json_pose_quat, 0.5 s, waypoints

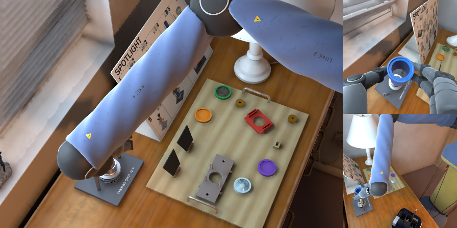R 905 -271 972, 31 -62 -72, -89 -47 1, 53, tips 0 -38 176, 15 37 178, -15 37 178. Base. Camera 406 408 2222, 24 -53 -81, -92 -39 -1
{"arm": {"position": [0.905, -0.271, 0.972], "rotation": [0.199, 0.795, -0.477, 0.316], "gripper": 0.053, "thumb": [0.000, -0.038, 0.176], "index": [0.015, 0.037, 0.178], "middle": [-0.015, 0.037, 0.178]}, "base": [0.000, 0.000, 0.000]}

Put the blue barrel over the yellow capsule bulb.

{"arm": {"position": [0.915, -0.264, 0.941], "rotation": [0.200, 0.792, -0.482, 0.317], "gripper": 0.039, "thumb": [0.000, -0.030, 0.175], "index": [0.015, 0.031, 0.177], "middle": [-0.015, 0.030, 0.177]}}
